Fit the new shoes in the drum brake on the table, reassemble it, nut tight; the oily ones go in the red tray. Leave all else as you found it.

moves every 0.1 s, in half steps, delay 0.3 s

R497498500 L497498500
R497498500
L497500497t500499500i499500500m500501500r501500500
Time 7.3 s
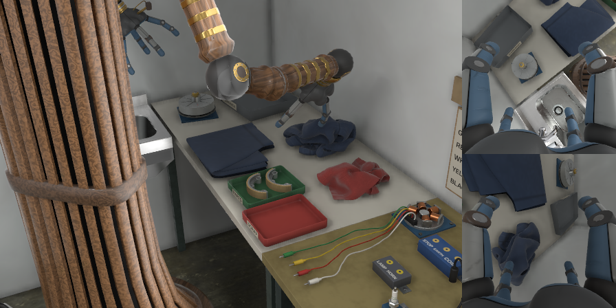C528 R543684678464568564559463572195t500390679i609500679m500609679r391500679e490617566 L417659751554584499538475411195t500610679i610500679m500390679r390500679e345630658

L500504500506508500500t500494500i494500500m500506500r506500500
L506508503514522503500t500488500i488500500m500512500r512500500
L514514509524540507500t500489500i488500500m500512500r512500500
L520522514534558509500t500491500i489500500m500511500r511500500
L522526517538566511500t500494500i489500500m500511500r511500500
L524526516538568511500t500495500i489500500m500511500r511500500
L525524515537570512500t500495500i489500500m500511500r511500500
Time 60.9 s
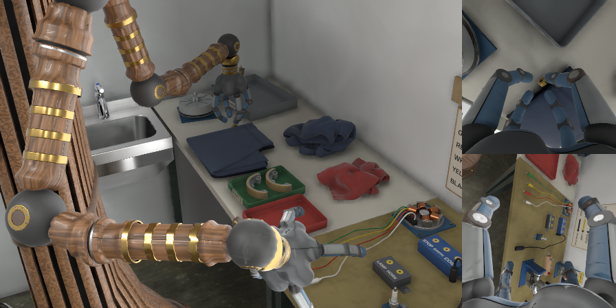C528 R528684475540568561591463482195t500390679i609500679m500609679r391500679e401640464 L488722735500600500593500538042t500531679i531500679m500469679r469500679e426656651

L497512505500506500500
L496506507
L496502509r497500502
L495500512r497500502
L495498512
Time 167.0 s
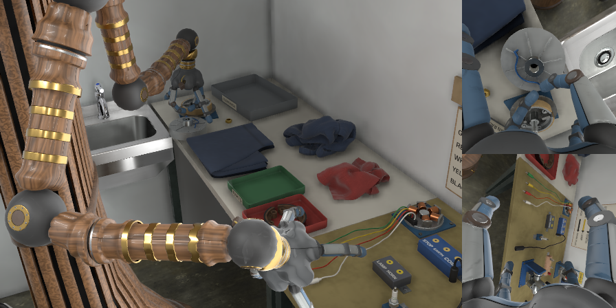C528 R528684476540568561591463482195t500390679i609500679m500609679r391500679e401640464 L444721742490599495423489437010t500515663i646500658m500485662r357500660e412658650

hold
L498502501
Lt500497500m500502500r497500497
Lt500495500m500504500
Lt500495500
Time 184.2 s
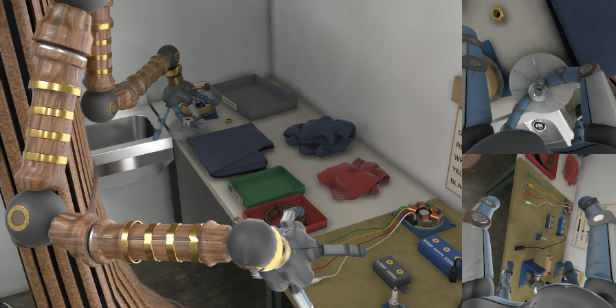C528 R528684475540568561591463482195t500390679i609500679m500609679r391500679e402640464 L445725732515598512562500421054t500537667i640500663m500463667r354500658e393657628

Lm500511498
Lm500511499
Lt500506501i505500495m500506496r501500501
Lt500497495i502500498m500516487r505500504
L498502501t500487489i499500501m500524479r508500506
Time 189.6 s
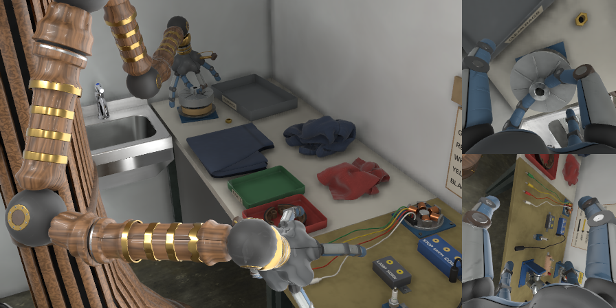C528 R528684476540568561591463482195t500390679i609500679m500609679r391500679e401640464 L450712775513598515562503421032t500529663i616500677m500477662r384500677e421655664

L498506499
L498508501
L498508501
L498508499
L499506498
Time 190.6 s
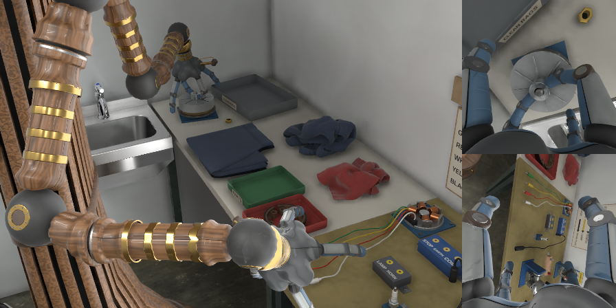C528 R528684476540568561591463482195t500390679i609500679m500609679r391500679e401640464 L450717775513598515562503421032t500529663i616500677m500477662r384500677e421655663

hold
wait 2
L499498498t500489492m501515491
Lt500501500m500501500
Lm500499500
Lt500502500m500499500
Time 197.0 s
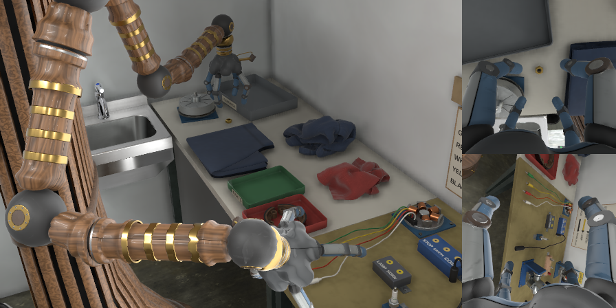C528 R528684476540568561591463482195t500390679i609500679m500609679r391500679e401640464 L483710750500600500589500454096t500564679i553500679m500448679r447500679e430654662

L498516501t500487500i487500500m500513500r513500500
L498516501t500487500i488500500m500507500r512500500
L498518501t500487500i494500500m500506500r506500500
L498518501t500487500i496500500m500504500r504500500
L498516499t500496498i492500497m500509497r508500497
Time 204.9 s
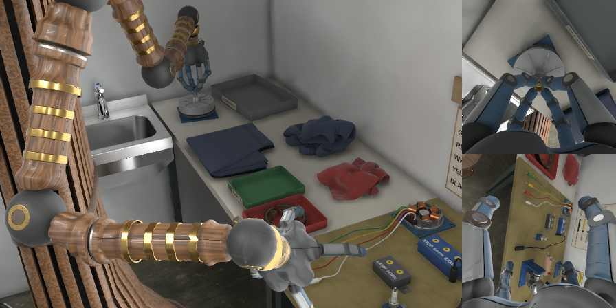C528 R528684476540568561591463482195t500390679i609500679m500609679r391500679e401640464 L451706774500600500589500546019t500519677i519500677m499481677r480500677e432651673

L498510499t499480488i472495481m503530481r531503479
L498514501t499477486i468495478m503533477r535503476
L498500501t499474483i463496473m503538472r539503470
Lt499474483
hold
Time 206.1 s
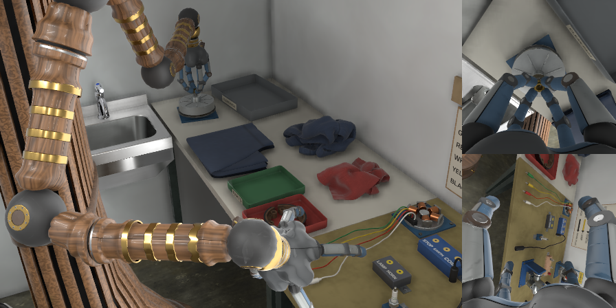C528 R528684476540568561591463482195t500390679i609500679m500609679r391500679e401640464 L451708774500600500589500546018t500519677i518500677m499481677r481500677e432651673

L498504501t499482490i474495484m504527483r529504481
L498506499t499482490
L498506499t499482489
L498506499
L498506501t499482489i474495483m504526483r528504482
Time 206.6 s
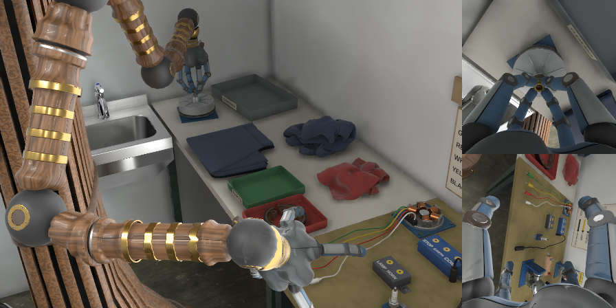C528 R528684476540568561591463482195t500390679i609500679m500609679r391500679e401640464 L450708774500600500589500546019t500519678i519500677m500481677r481500677e432651673

L498506499
L496504499t499482489m504527482r529504481
Lt499479487i470495480m504531479r532504478
Lt499477485i466495476m504535475r536504474
Lt499475484i464495474m504537473r538504472
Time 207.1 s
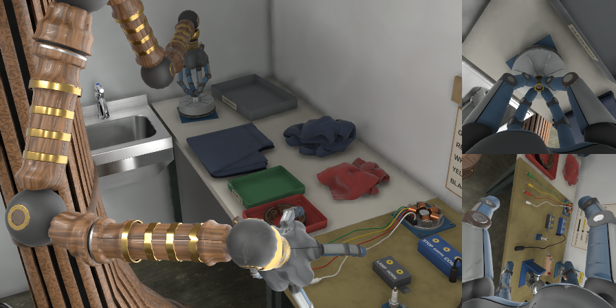C528 R528684476540568561591463482195t500390679i609500679m500609679r391500679e401640464 L450710774500600500589500546019t500519678i519500677m500481677r481500677e431651673

Lt499475484
L498504499500506500500t499475484
L498504499500524500500t499475484i465495474
L496504499500544500500
L496504499498562501500
L496504499498578501500
L496504499500590500500
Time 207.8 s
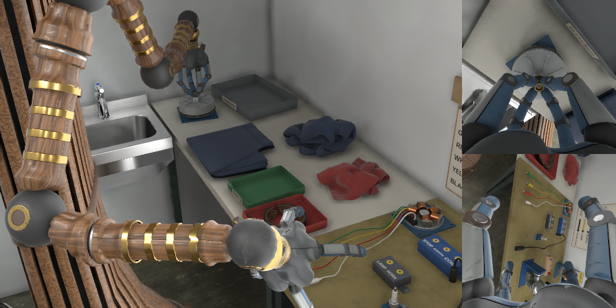C528 R528684476540568561591463482195t500390679i609500679m500609679r391500679e401640464 L450710775500600501596499529018t500519677i518500677m499481677r481500677e431651673

L496504499500596500500
L496504499500598500500
L496504499500598500500
L496504499500598500500t499476484m505536474r537504473
L496504499500596500500
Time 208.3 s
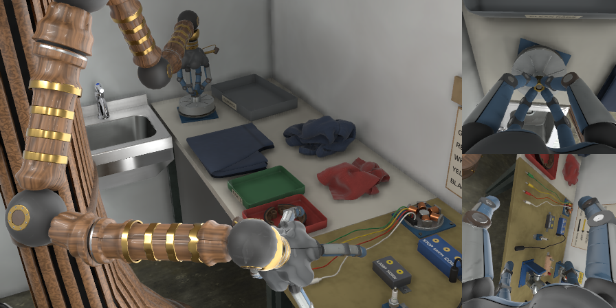C528 R528684476540568561591463482195t500390679i609500679m500609679r391500679e401640464 L450710775500600500590500457018t500519677i518500677m500481677r481500677e428651674

L496504499500596500500
L496504499500598500500
L496504499500598500500t499475484i464495474m504537473r538504472
L496504499500598500500
L496504499500598500500
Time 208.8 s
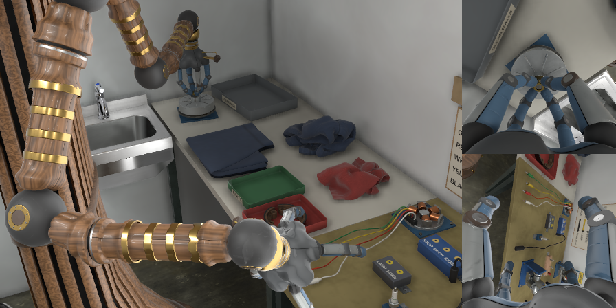C528 R528684476540568561591463482195t500390679i609500679m500609679r391500679e401640464 L450710774500600500511500401018t500519677i519500677m500481677r481500677e426652674

L496504501500598500500
L496504501500596500500
L496504501500596500500
L496504501500598500500t499476484r537504472
L496504501500598500500
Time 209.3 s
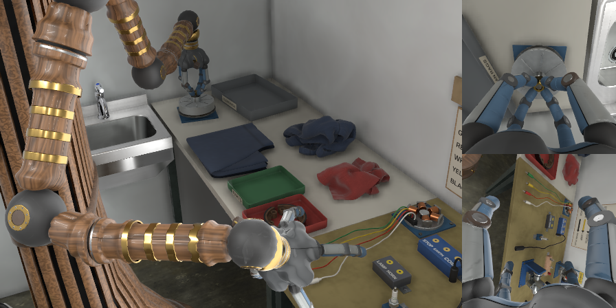C528 R528684475540568561591463482195t500390679i609500679m500609679r391500679e401640464 L450710774500600500427500432018t500519677i519500677m500481677r481500677e423652675

L496504501502598499500
L496504501501598498500
L496504501499598498500
L498504501500598500500
L498504501500596500500t499475484i464495473m505538472r538505471
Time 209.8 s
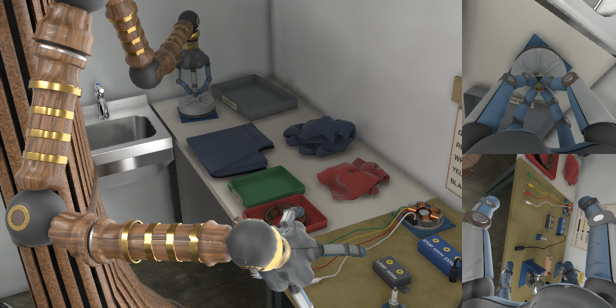C528 R528684475540568561591463482195t500390679i609500679m500609679r391500679e401640464 L450710774500600500400500509018t500519677i519500677m500481677r481500677e421652675

L498504501500596500500
L496504499500598500500e484500503
L496504499502592499500
L498504499500556500500t499476484
L498504499500520500500
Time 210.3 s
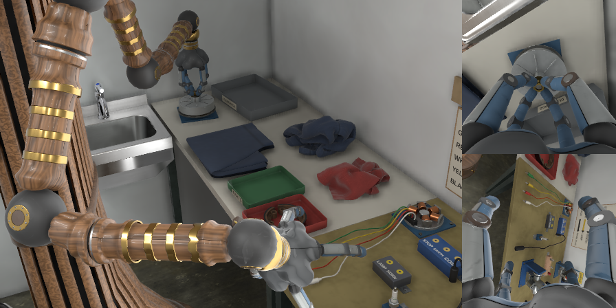C528 R528684476540568561591463482195t500390679i609500679m500609679r391500679e401640464 L450710774500600500447500585018t500519677i519500677m500481677r481500677e418652677

hold
hold
L498500501
hold
hold
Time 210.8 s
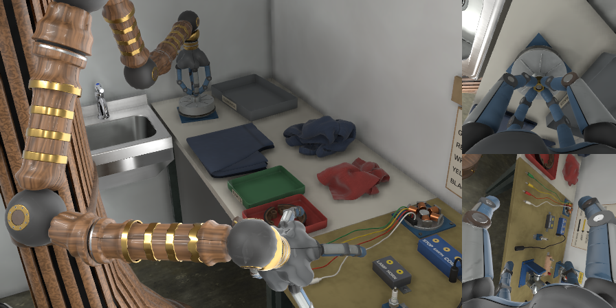C528 R528684476540568561591463482195t500390679i609500679m500609679r391500679e401640464 L450710774500600500479500598018t500519677i519500677m500481677r481500677e417652676

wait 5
Lt499477485i465496474m503536474r537503473
Lt499488494i482497490m503519489r519503489
L498504499t500501500i499500500m500501500r501500500
Li501500500m500499500r499500500
L498504499499498498500t500502500i501500500m500499500r499500500
L498504501498490499500t500501499i502500499m500498499r499500499
L498502501498476501500t500503499i503499499m500497499r498500499
L498500501500448500500t500509500i509499500m501491500r492501500
L498498499500420500500t500508501i510499501m501491501r490501501
L498498499500408500500i507500502m501494502r492501502
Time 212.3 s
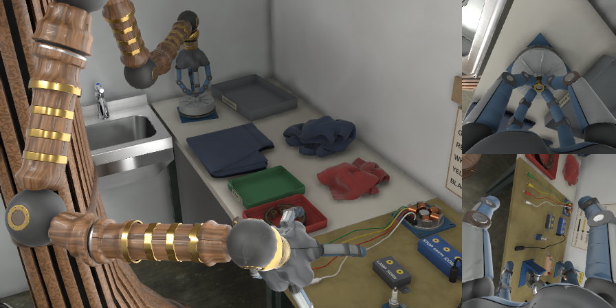C528 R528684476540568561591463482195t500390679i609500679m500609679r391500679e401640464 L450710774500600500470500595025t500522677i522500677m499478677r478499677e418652677

L498500499500406500500t500502501r497500501
L500500500500406500500
L498498501498406501500
L498498501498406501500
L498500499500406500500
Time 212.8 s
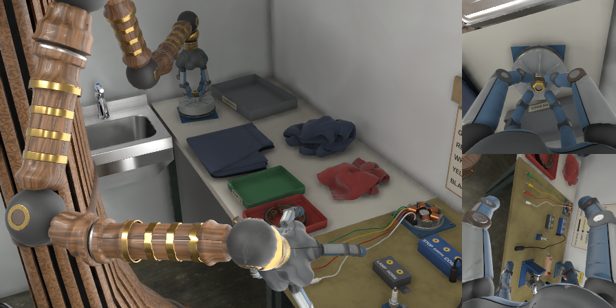C528 R528684476540568561591463482195t500390679i609500679m500609679r391500679e401640464 L450710774500600500406500533041t500530678i531500679m500470679r469500679e420652676

L498500499500406500500
L499498498500406500500
L500498500500406500500
L498500501500406500500
L498500501498406501500
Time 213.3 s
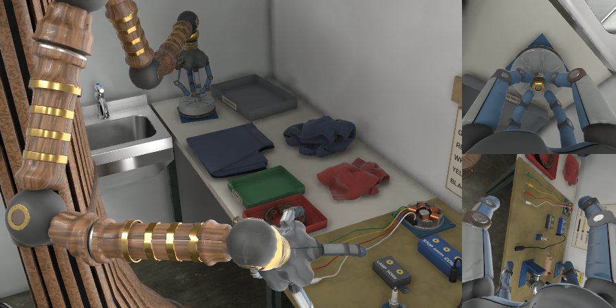C528 R528684476540568561591463482195t500390679i609500679m500609679r391500679e401640464 L450710774500600500411500454041t500530678i531500679m500470679r469500679e422652675

L498500499498406501500
L498498501500406500500
L498498501500406500500
L498498501500406500500
L498500499500406500500
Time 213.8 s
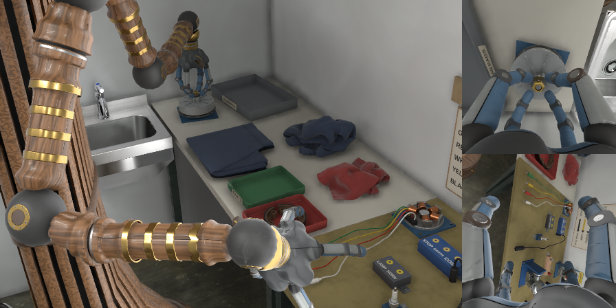C528 R528684476540568561591463482195t500390679i609500679m500609679r391500679e401640464 L450710774500600500491500400041t500530678i531500679m500470679r469500679e425652674

L500500500500406500500
L500498500500406500500e504500499
L498498499500404500500
L496500499500402500500
L498500501500402500500
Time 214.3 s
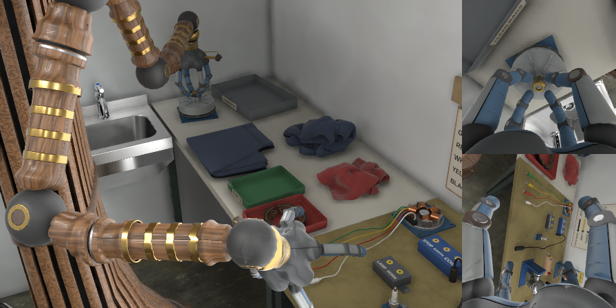C528 R528684476540568561591463482195t500390679i609500679m500609679r391500679e401640464 L450710774500600500573500432041t500530678i531500679m500470679r469500679e427651674

L500498500500402500500
L499498498500402500500
L498500499500402500500
L498500499500402500500m500502500
L498500499500422500500t500494500i494500500m500507500r506500500
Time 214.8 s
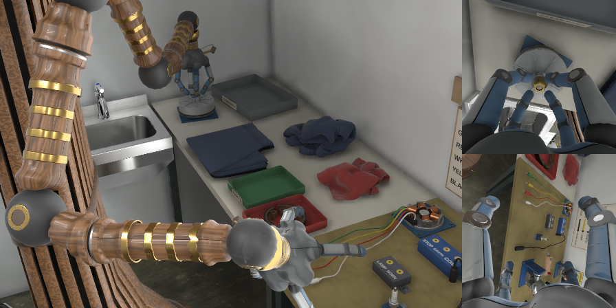C528 R528684476540568561591463482195t500390679i609500679m500609679r391500679e401640464 L450710774500600500598500520041t500530678i531500679m500470679r469500679e430651673

L498498501500448500500t500489500i488500500m500512499r511500500
L498498501500472500500t500489500i488500500m500508499r511500500
L500498500500494500500t500495500i494500500m500506500r505500500
L498500499500522500500t500501500i496500500m499500500r505500500
L498500499500548500500t500492496i489500494m499513494r511500494
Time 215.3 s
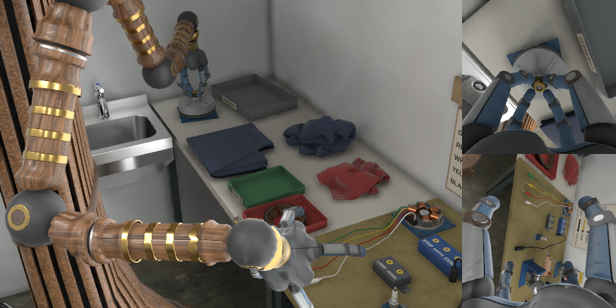C528 R528684476540568561591463482195t500390679i609500679m500609679r391500679e401640464 L450710774501600500574499567024t500522679i522500679m500478679r477500679e433651672

L498502499500572500500t500482490i475500485m500526484r524500485
L498502501500588500500t500476485i468500477m500533477r532500477
L498500499500596500500t500478487i471500480m500530480r529501481
L498500499500598500500t500480488i472499481m501528482r527502482
L498500499500598500500t500479487i471498480m501529481r528502481
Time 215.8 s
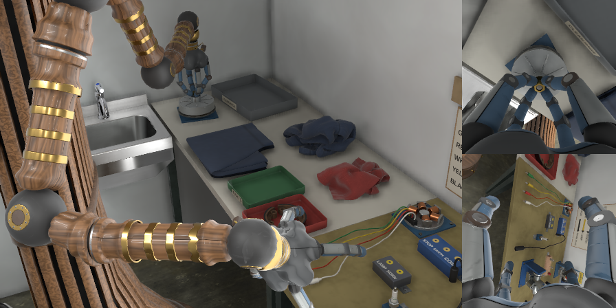C528 R528684476540568561591463482195t500390679i609500679m500609679r391500679e401640464 L450711775500600500598500522019t500520678i519501678m500481678r481499678e431651673

L498500499500598500500
L498500499500598500500r528503481
L498500499499598498500
L498500499499598498500
L498500499500598500500
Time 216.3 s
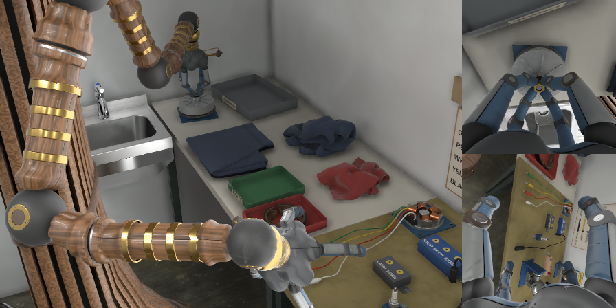C528 R528684476540568561591463482195t500390679i609500679m500609679r391500679e401640464 L450711775500600500575500434019t500520678i519501678m500481678r481499678e428651674

L496500499500598500500
L496500499500598500500
L496500499500598500500i470497479m500530480r528504481
L496500499500598500500
L496500499500598500500
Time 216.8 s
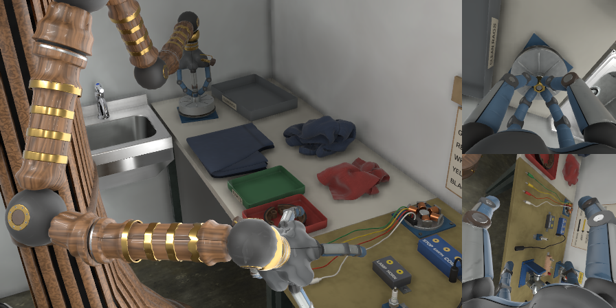C528 R529684476540568561591463482195t500390679i609500679m500609679r391500679e401640464 L450711774500600500481500402019t500519678i519501678m500481678r481499678e425652674

L496500499502596499500
L496500499502596499500t500479487r529505480
L496500499500598500500e485500506
L496500501500598500500i470497479m501531479
L496500501500598500500
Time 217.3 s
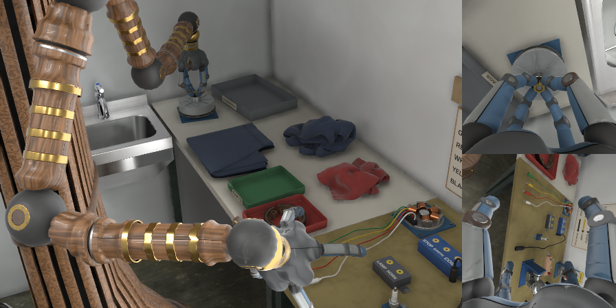C528 R528684476540568561591463482195t500390679i609500679m500609679r391500679e401640464 L450711774500600500410500457019t500519678i518500678m500481678r481499678e423652674

L496500501500598500500
L496500501500598500500m502531479
L496500501502598499500r530506480
L496500501502598499500
L496500501500598500500
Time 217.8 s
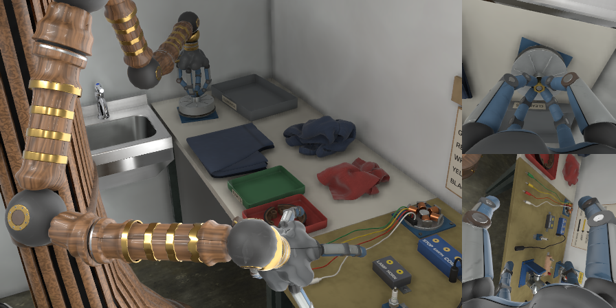C528 R528684476540568561591463482195t500390679i609500679m500609679r391500679e401640464 L450711774500600500412500548019t500519678i518500678m500481678r481499678e420652676

L496500501500598500500
L496500501499582498500
L496500501499542498500
L498500501500512500500
hold
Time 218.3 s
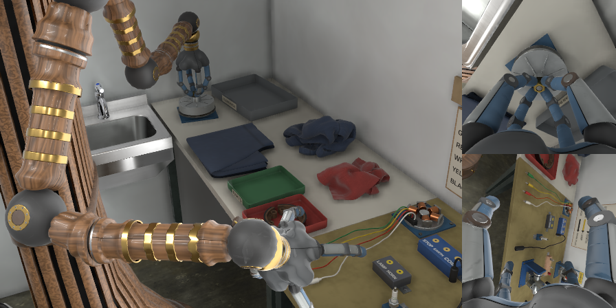C528 R528684476540568561591463482195t500390679i609500679m500609679r391500679e401640464 L450711774500600499477501597019t500519678i518500678m500481678r481499678e418652676

hold
Lt500486493i481498489m502520489r519504489
L498498501t500498499i496500499m500504499r504501499
Lt500501500i501500500m500499500r499500500
L498498501500498500500t500501500i501500500r499500500
L498498501500490500500t500502499i501500499m500499499r499500499
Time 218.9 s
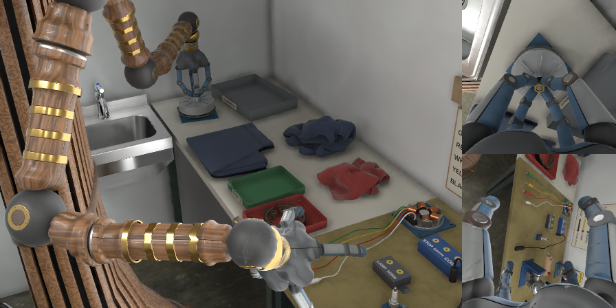C528 R528684476540568561591463482195t500390679i609500679m500609679r391500679e401640464 L450711774500600500479500598020t500520678i519500678m500480678r480499678e418652676

L498498501500476500500t500502499i502500499m500498499r498501499
L498498501500446500500t500508499i509500499m500492499r492501499
L498498501500420500500t500507501i510500500m500490500r490502500
L498498499500408500500t500506501i508500501m500493501r492501501
L499498498500406500500r497500501
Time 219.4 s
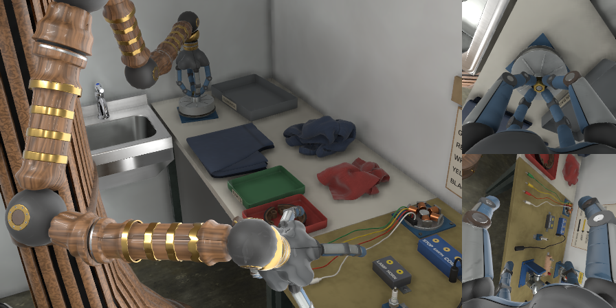C528 R528684476540568561591463482195t500390679i609500679m500609679r391500679e401640464 L450711775500600500450500587032t500526678i525500678m500475678r474499678e418652676

L498500499500406500500
L498500501500406500500
L498500501500406500500
L498498501498406501500
L499498498498406501500
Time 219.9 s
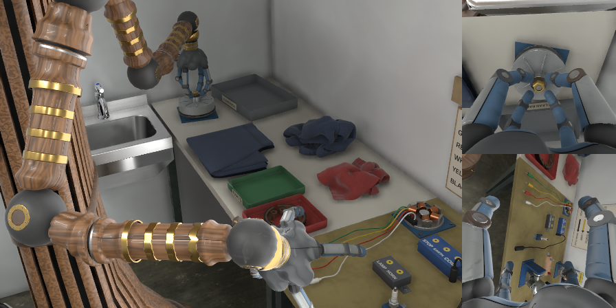C528 R528684476540568561591463482195t500390679i609500679m500609679r391500679e401640464 L450711774500600500403500524041t500530679i530500679m500469679r469500679e421652675

L499498498500406500500
L498500499500406500500
L498500501500406500500
L498498501500406500500e502500501
L498498501500406500500
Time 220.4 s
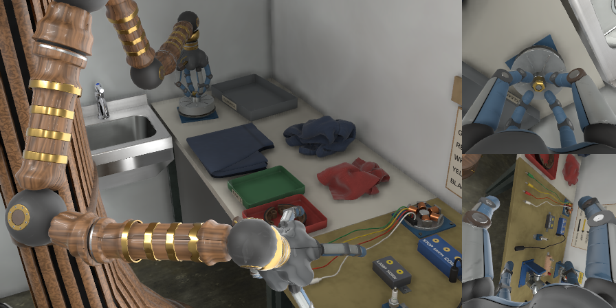C528 R528684476540568561591463482195t500390679i609500679m500609679r391500679e401640464 L450711774500600500421500438041t500530679i530500679m500469679r469500679e423652675

L496500499500406500500
L498500499500406500500
L500498500500406500500
L500498500500406500500
L498498501499406498500
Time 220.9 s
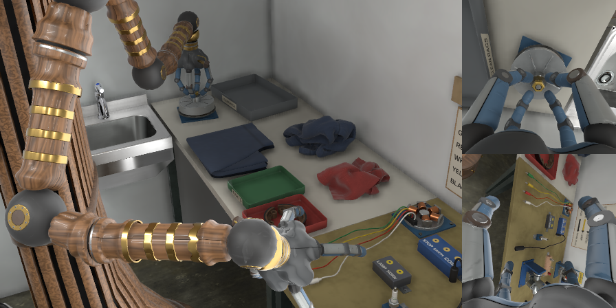C528 R528684476540568561591463482195t500390679i609500679m500609679r391500679e401640464 L450711774500600500500500400041t500530679i530500679m500469679r469500679e425652674

L498500499499406498500
L498500499500404500500
L498498501500404500500
L498498501500402500500
L499498498500402500500
